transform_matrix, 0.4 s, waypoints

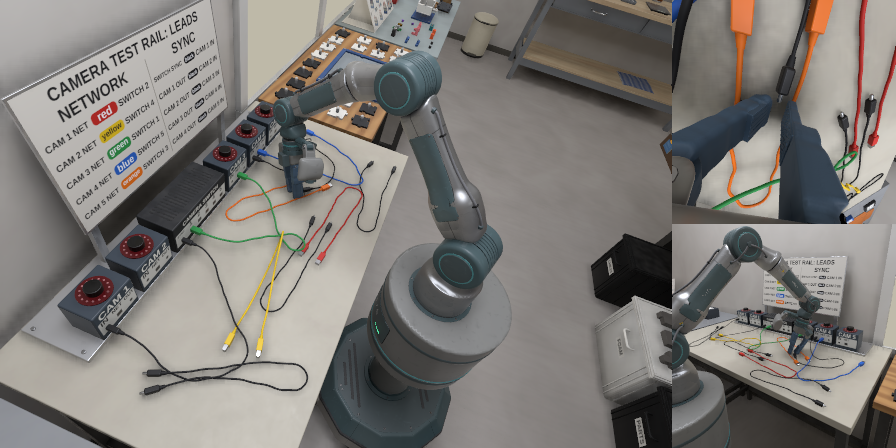R 420 -322 13, -16 31 -94, -44 83 35, 16. Base. Camera 483 512 842, -16 -65 -74, -98 5 17
matrix: -0.885 -0.437 -0.157 0.420 -0.465 0.830 0.309 -0.322 -0.005 0.347 -0.938 0.013; gripper: 0.016
base: 0.000 0.000 0.000

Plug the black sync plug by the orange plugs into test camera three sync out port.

matrix: -0.886 -0.437 -0.158 0.396 -0.464 0.830 0.310 -0.336 -0.004 0.347 -0.938 0.013
